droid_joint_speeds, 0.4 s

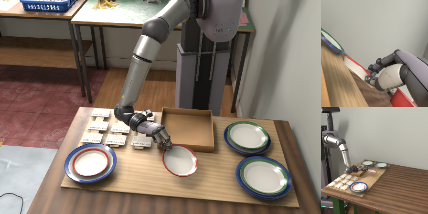R joints 98 32 -15 68 -71 85 30, 564 -314 89, 58 45 -67, 53 41 74, 0, tips 13 31 103, 20 41 105, 7 43 104, -9 36 46. Torso joints 742. Base. Camera 1228 -450 796, -77 13 -62, 16 99 1

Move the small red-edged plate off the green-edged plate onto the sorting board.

[-0.22, -0.02, 0.06, -0.20, 0.03, -0.05, 0.05, 1.00, 0.002, 0.000, 0.000, 0.000, 0.000, 0.000, 0.000, 0.000, 0.000, 0.000, 0.000, 0.000, 0.000, 0.000, 0.000, 0.000]
